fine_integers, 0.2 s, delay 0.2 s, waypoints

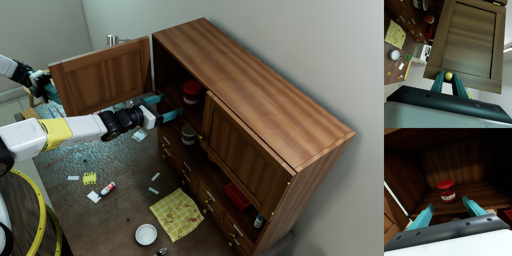R 812 -119 1209, 96 14 -25, 14 -99 0, 85. L 502 81 1222, 35 -94 1, 0 1 100, 24. Camera 392 -800 1989, 40 53 -75, 82 -57 5
81233,-11885,120884,-24138,-1693,-18602,8507,50175,8110,122197,15456,2839,2766,2364

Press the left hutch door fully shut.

80555,-12179,120884,-24128,-1645,-18600,8507,50112,7651,122197,15491,2826,2766,47
